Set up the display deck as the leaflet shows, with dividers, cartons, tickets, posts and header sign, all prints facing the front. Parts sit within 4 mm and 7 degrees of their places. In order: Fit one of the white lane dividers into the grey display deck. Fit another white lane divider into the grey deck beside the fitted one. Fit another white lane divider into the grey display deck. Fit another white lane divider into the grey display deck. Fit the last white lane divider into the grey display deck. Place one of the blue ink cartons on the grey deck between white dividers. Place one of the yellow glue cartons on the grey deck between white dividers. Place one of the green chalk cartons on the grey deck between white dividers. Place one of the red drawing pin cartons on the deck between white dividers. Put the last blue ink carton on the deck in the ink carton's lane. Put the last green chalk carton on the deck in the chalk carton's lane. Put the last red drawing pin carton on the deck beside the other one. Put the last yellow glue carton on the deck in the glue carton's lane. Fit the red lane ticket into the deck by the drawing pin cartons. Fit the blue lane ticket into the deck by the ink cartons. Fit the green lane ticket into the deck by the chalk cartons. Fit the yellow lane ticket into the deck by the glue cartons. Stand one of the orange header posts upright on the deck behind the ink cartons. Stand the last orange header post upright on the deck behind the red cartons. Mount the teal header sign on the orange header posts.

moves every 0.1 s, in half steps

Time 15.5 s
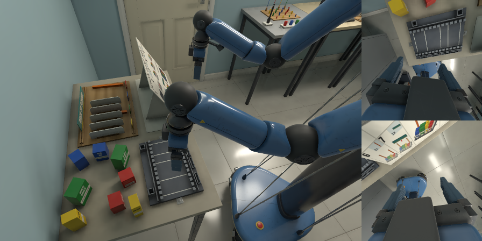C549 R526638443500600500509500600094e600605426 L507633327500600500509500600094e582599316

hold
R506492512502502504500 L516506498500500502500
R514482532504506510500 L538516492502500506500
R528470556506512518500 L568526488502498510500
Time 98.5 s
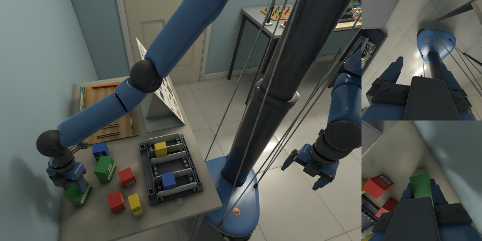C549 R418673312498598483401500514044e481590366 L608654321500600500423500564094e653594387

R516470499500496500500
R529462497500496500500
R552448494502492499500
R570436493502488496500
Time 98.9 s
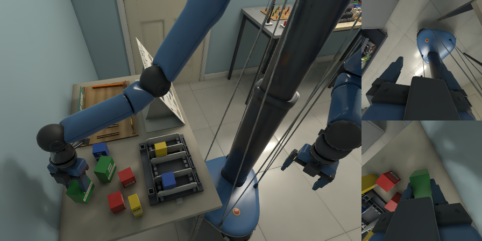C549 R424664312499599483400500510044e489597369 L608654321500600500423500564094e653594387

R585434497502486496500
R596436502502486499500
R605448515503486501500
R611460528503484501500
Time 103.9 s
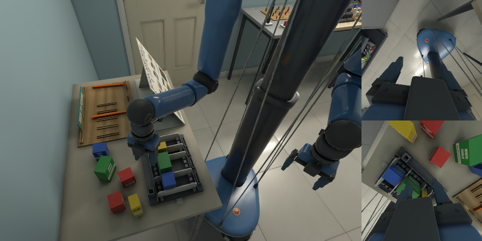C549 R475659335498600493408500539055e530618399 L609654321500600500423500564094e653593387

R406520472508576497500
R425524476507570495500
R446526481505562497500
R465528488503548498500
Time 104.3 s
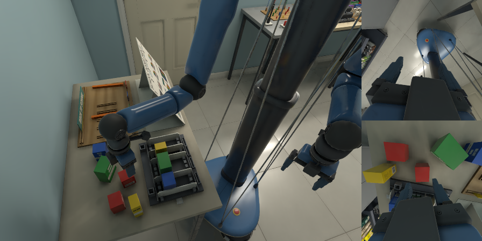C549 R459665330499600499439500579055e518615387 L608654321500600500423500564094e653593387

R480528492503534498500
R492530496502518499500
R499526498
R500516500
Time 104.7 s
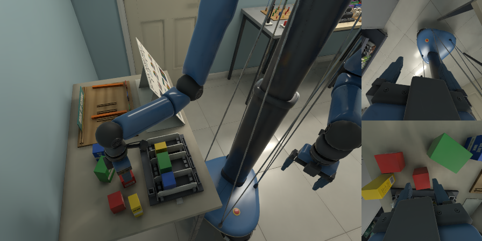C549 R458671329500600501448500586055e515613384 L609654321500600500423500564094e653593387

R500506500
hold
R501500502
hold
hold
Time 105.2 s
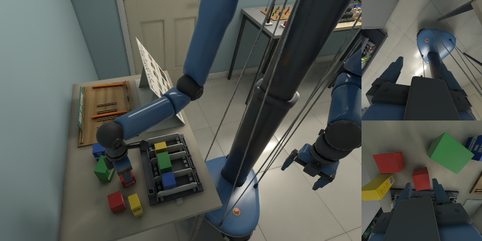C549 R458672329500600500448500586055e515614385 L609654321500600500423500564094e653593387

hold
R500518500
R500538500
R500538500498502501500
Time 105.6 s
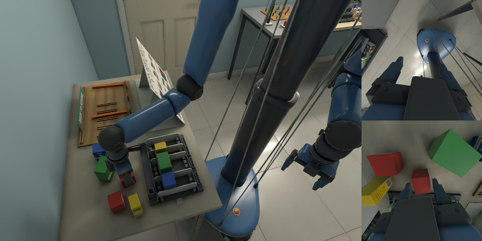C549 R458677329500600500448500586055e515614385 L609654321500600500423500564094e653594387

R500528500
R501516502
R500504500
hold
R500500500500500500497
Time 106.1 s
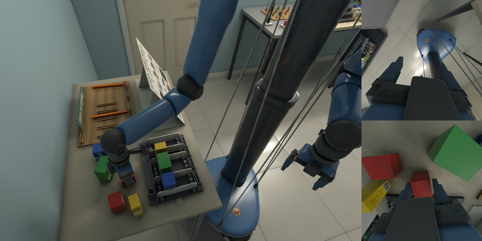C549 R458680329499600500449500586055e515614385 L609654321500600500423500564094e653593387

hold
hold
R500500500500500500497
hold
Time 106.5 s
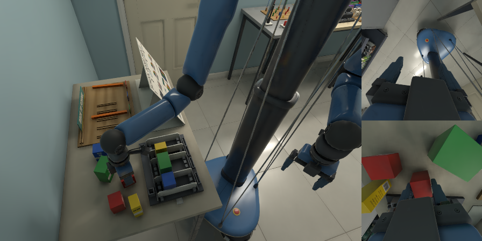C549 R458680329500600500449500586048e515614385 L608654321500600500423500564094e653593387

R500500500500500500497
hold
R500500500500500500497
hold
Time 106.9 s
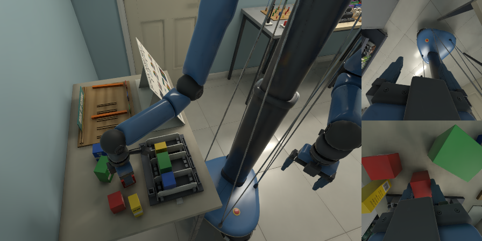C549 R458680329500600500449500586043e515614385 L609654321500600500423500564094e653593387

R500500500500500500497
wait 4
R504478502497506499500
R509456506494518502500
R519442521486542505500
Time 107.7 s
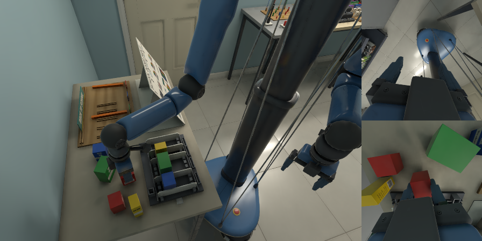C549 R459674330498600496458503591043e517614387 L608654320500600500423500564094e653593387

R529438539482562505500
R533442555483574507500
R536450570487578509500
R535464587491578508500
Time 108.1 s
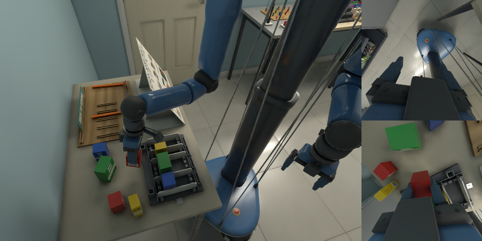C549 R466662344487598488513514598043e531618401 L609654321500600500423500564094e653594387

R537476596497580507500
R538484595499580503500
R541490586499580498500
R545496562499578491500
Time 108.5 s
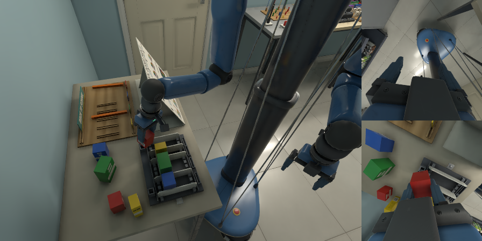C549 R475659364482598496567515573043e547617413 L609654321500600500423500564094e653594387

R545502537498574482500
R542506515497564478500
R534506501498550479500
R524510496499534484500
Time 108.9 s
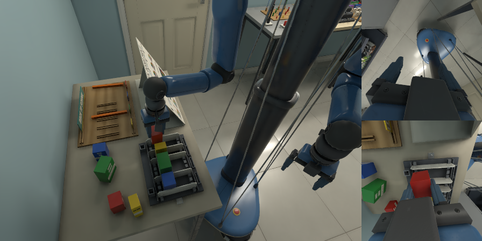C549 R483660367496600500593504536043e549617414 L609654321500600500423500564094e653593387

R517514496499522488500
R509518499500512493500
R504520499
R500514500
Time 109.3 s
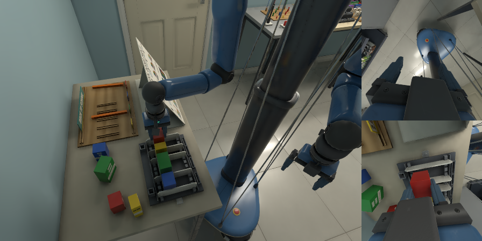C549 R485664366500600500596500529043e548617414 L609654321500600500423500564094e653593387

R500506500
hold
hold
hold
R499506498501498502500
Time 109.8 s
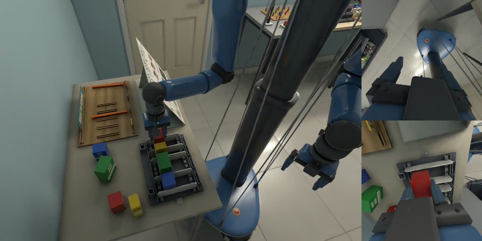C549 R485665366500600500596500529043e548617414 L608654321500600500423500564094e653593387

R499516498503498501500
R502524499503500501500
R500530500
R500536500
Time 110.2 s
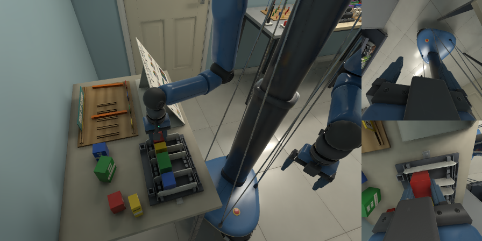C549 R485670366499600501596500530043e548617414 L608654321500600500423500564094e653593387

R500538500
R500530500
R500522500500500500512
R500512500
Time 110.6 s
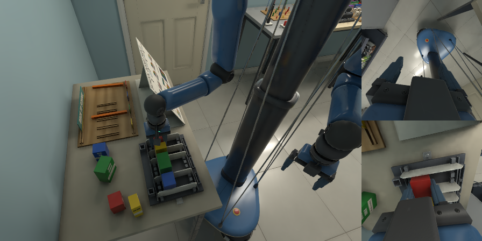C549 R485677366500600502596500530043e548617414 L609654321500600500423500564094e653593387

hold
hold
R500500500
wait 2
R501488502
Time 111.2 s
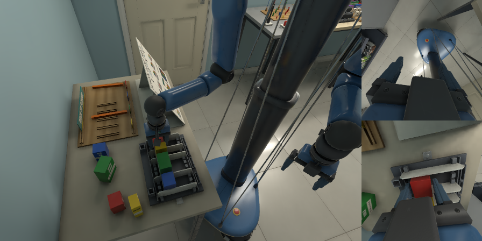C549 R485678366499600501596500530055e548617414 L609654321500600500423500564094e653593387

R501478502
R500474500
R500476500
R499476498
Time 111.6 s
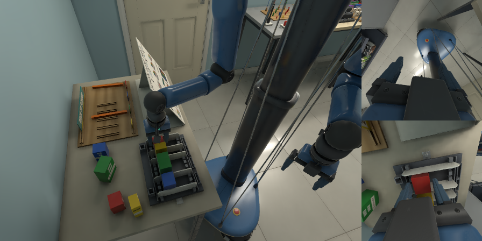C549 R485672366499600501596500530055e548617414 L609654321500600500423500564094e653593387

R500478500
R493480500
R486484500500502500506
R476486497503502501500
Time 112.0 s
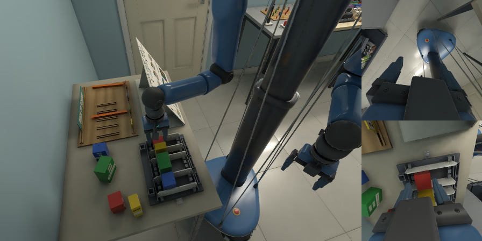C549 R484668366499600501596500529055e547617413 L609654321500600500423500564094e653593387

R463488496504502502500
R433490495507506503500
R405490492509508503500
R387490487512506504500
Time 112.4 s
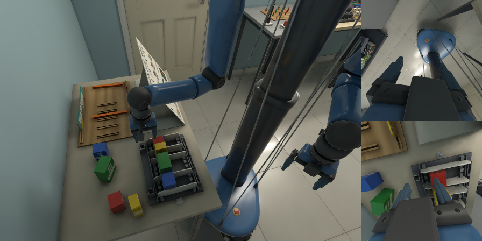C549 R469666365498600506597501525061e536618405 L609654321500600500423500564094e653593387

R381494485514504503500
R377496483511504502500
R380496480508500502500
R394496480
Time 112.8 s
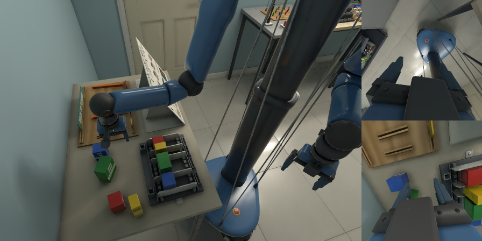C549 R443665361497599515597499523061e513614392 L608654321500600500423500564094e653593387

R412496480504500502500
R437500485
R456502489
R474506494
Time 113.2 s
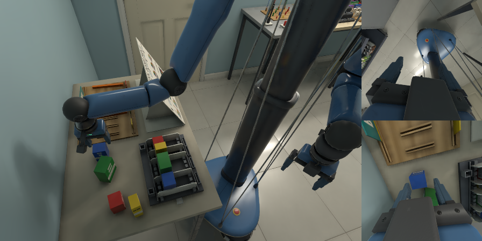C549 R427665357497598517597499523061e500608385 L608654321500600500423500564094e653593387

R485510496
R493516497
R497518499
R500512500
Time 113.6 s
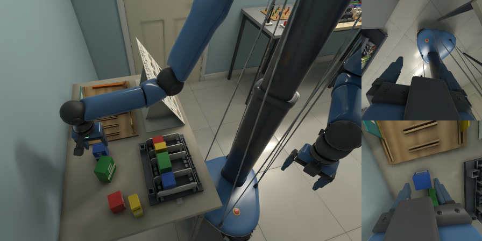C549 R425668357496598517597500523061e498607384 L609654321500600500423500564094e653593387

R500504500
hold
R500500500
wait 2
R501512502500496500500
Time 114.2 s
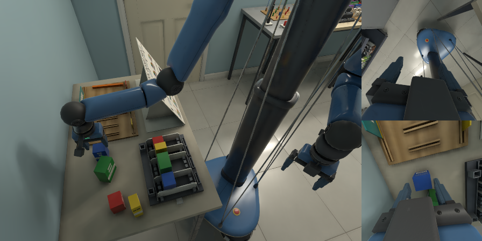C549 R425669357496599517597500523061e498607384 L609654321500600500423500564094e653593387

R502526503500494500500
R502532503
R501530502501498502497
R500520500
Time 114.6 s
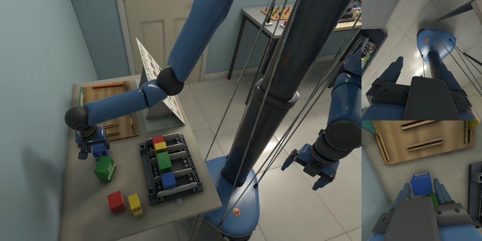C549 R425675357495598517597500526061e498608384 L608654321500600500423500564094e653593387

R500508500500500500500
hold
R500498500498500501497
hold
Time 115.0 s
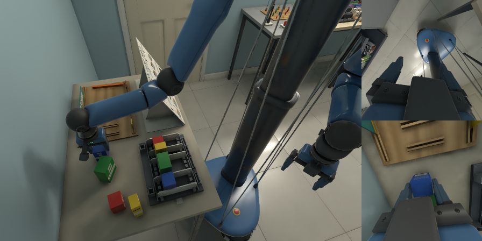C549 R425676357495598517597500526055e498608384 L608654321500600500423500564094e653593387

R501500502500500500497
hold
R500500500500500500497
hold
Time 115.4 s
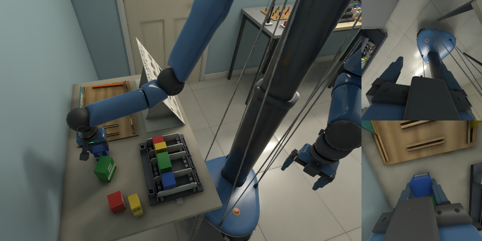C549 R425676357495598517597501526050e498608385 L609654321500600500423500564094e653593387

R500500500500500500497
hold
R500498500
R502490499
R504482499501498502500
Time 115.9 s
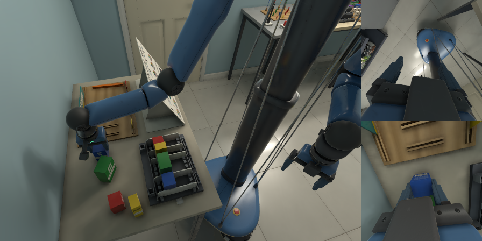C549 R425675357495598517597501526049e498608385 L608654321500600500423500564094e653594387

R513478501504494502500
R523476501505488504500
R540468499508478504500
R559460498512468507500
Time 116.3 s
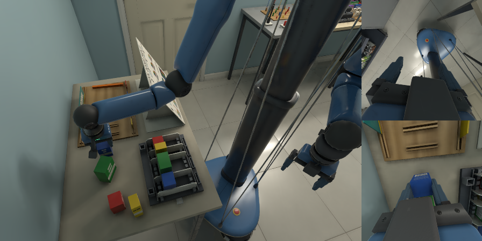C549 R432669357489597521592502539049e505611386 L608654321500600500423500564094e653594387

R579450492514458510500
R594444485514448510500
R598442474507442507500
R598442462501438502500
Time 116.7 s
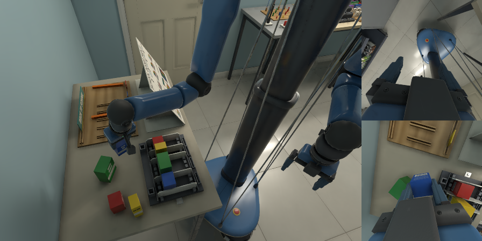C549 R453656353474594520569504573049e523617394 L609654321500600500423500564094e653594387

R596446449494436499500
R594452438489436498500
R595458433486436497500
R599462432488436496500
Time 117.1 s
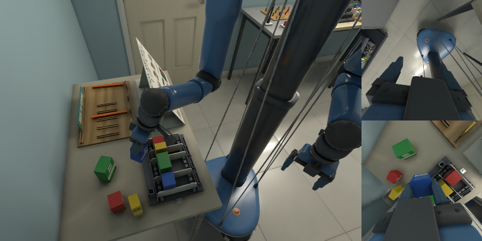C549 R474646340470595498526511596049e534618402 L608654321500600500423500564094e653594387

R608468441495438493500
R613476449503444493500
R608492460509452492500
R598508469512458492500
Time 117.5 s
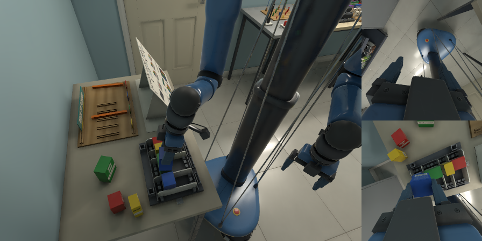C549 R498642330477597490487507599049e535618404 L609654321500600500423500564094e653594387

R580528479512468492500
R561544487512476492500
R540558492508484494500
R524566496505492497500
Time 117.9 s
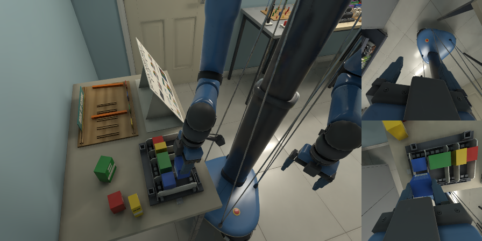C549 R510653327482598495471500596049e536618405 L609654321500600500423500564094e653593387

R512558499
R503542501
R500522500
hold
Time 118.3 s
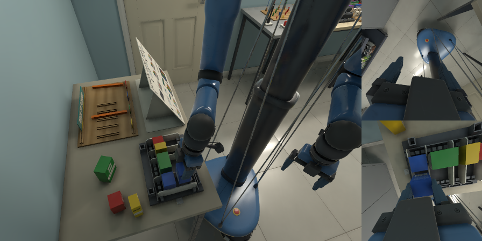C549 R511661327483598495471500596049e536618407 L608654321500600500423500564094e653593387

hold
hold
R500500500
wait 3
R499504498
R498512497
